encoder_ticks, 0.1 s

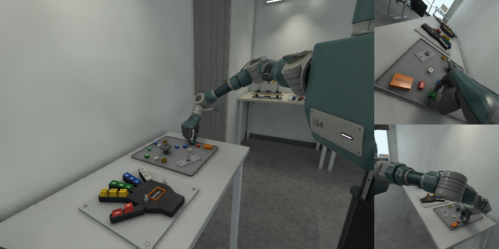R joints 54 93 -86 77 149 -55 -98, 380 -518 24, 4 6 -100, 62 78 7, 10, tips 15 29 124, 15 65 126, 7 43 74, -10 41 66, -21 39 60. Torso joints 722. Base. Camera 385 355 407, 2 -95 -31, -100 -1 -3
2659,3107,1074,2919,3743,1418,928,10,15,29,124,15,65,126,7,43,74,-10,41,66,-21,39,60,722,0,0,2048

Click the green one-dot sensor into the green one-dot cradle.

2659,3107,1074,2919,3743,1418,928,5,15,33,124,16,60,126,7,43,74,-10,41,65,-21,39,59,722,0,0,2048
